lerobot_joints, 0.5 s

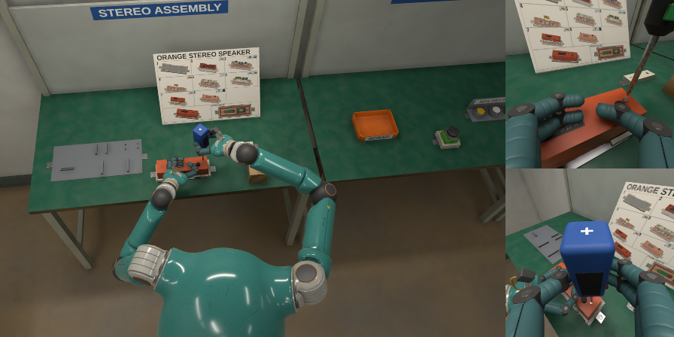R joints 108 33 -50 100 56 -58 118, 567 182 223, 45 75 -49, 86 -50 4, 35, tips 0 -26 145, 12 26 146, -12 26 146. L joints 33 30 6 137 -163 69 -73, 558 248 71, 92 -14 -37, -15 -99 -1, 14, tips 0 16 129, 12 -15 131, -12 -15 131. Torso joints 346. Base. Camera -343 -63 1591, 51 3 -86, 14 -99 5
{"right_j1.pos": 107.6, "right_j2.pos": 33.4, "right_j3.pos": -50.5, "right_j4.pos": 99.6, "right_j5.pos": 56.2, "right_j6.pos": -58.1, "right_j7.pos": 118.4, "right_grip.pos": 28, "right_thumb_x.pos": 0.0, "right_thumb_y.pos": -26.3, "right_thumb_z.pos": 144.9, "right_index_x.pos": 11.5, "right_index_y.pos": 26.0, "right_index_z.pos": 145.9, "right_middle_x.pos": -11.5, "right_middle_y.pos": 25.9, "right_middle_z.pos": 145.9, "left_j1.pos": 32.9, "left_j2.pos": 30.3, "left_j3.pos": 5.8, "left_j4.pos": 137.0, "left_j5.pos": -163.2, "left_j6.pos": 69.4, "left_j7.pos": -72.5, "left_grip.pos": 11, "left_thumb_x.pos": 0.0, "left_thumb_y.pos": 16.3, "left_thumb_z.pos": 129.3, "left_index_x.pos": 11.5, "left_index_y.pos": -14.6, "left_index_z.pos": 130.6, "left_middle_x.pos": -11.5, "left_middle_y.pos": -15.0, "left_middle_z.pos": 130.5, "t1.pos": 345.7, "forward.pos": 0.0, "left.pos": 0.0, "turn_left.pos": 0.0}

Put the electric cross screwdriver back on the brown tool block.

{"right_j1.pos": 108.1, "right_j2.pos": 34.0, "right_j3.pos": -49.7, "right_j4.pos": 100.4, "right_j5.pos": 56.1, "right_j6.pos": -59.5, "right_j7.pos": 120.0, "right_grip.pos": 16, "right_thumb_x.pos": 0.0, "right_thumb_y.pos": 9.6, "right_thumb_z.pos": 128.4, "right_index_x.pos": 11.5, "right_index_y.pos": -6.9, "right_index_z.pos": 132.1, "right_middle_x.pos": -11.5, "right_middle_y.pos": -7.1, "right_middle_z.pos": 131.3, "left_j1.pos": 33.4, "left_j2.pos": 31.2, "left_j3.pos": 6.6, "left_j4.pos": 137.2, "left_j5.pos": -161.6, "left_j6.pos": 70.5, "left_j7.pos": -72.2, "left_grip.pos": 12, "left_thumb_x.pos": 0.0, "left_thumb_y.pos": 16.2, "left_thumb_z.pos": 129.4, "left_index_x.pos": 11.5, "left_index_y.pos": -15.3, "left_index_z.pos": 129.9, "left_middle_x.pos": -11.5, "left_middle_y.pos": -18.1, "left_middle_z.pos": 132.0, "t1.pos": 345.7, "forward.pos": 0.0, "left.pos": 0.0, "turn_left.pos": 0.0}
